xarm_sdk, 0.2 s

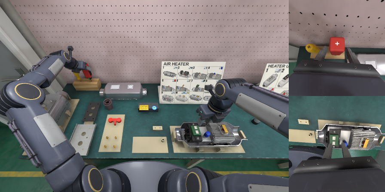R 311 -279 193, 0 0 -100, 16 -99 0, 30. L 724 426 195, 64 -4 -77, -5 -100 0, 65. Base. Head 0 49. Camera 51 1 677, 66 0 -75, 0 -100 0
right.set_servo_cartesian([311.0, -279.0, 192.6, 179.9, -0.1, 9.5])
right.set_gripper_position(229)
left.set_servo_cartesian([724.1, 425.6, 194.7, 179.8, -39.9, -2.9])
left.set_gripper_position(502)
base.move(0.0, 0.0, 0.0)
head.move(0.1, 48.8)

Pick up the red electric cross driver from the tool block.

right.set_servo_cartesian([311.0, -279.1, 192.5, 179.9, -0.1, 9.5])
left.set_servo_cartesian([736.2, 425.0, 181.5, 179.9, -40.0, -3.2])
base.move(0.1, 0.2, 0.0)
head.move(0.0, 48.8)
